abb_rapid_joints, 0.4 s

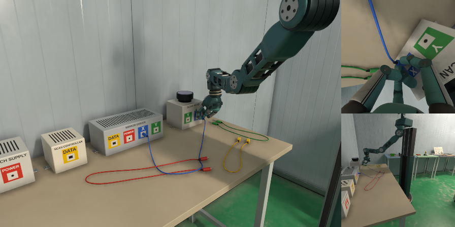R joints 44 40 52 -4 -100 -26, 499 -376 872, 49 -17 -85, 81 -28 52, 21, tips 0 30 106, 11 7 149, -12 7 149. Torso joints 732. Base. Camera 33 744 1324, 48 -81 -33, -86 -51 0
MoveAbsJ [44.5,40.5,51.6,-3.7,-100.0,-25.8], vmax, fine, tool0;
g_MoveTo 20.9;
Set_thumb [0.0,29.9,105.9];
Set_index [11.3,6.5,148.9];
Set_middle [-11.5,6.6,149.2];
Set_torso [732.3];
Set_base [0.0,0.0,0.0];

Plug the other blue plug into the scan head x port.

MoveAbsJ [43.4,45.6,41.2,-3.5,-94.1,-24.3], vmax, fine, tool0;
g_MoveTo 6.0;
Set_thumb [0.0,29.9,106.9];
Set_index [-7.2,-4.2,136.6];
Set_middle [7.1,-4.1,137.0];
Set_base [-0.1,0.0,0.0];
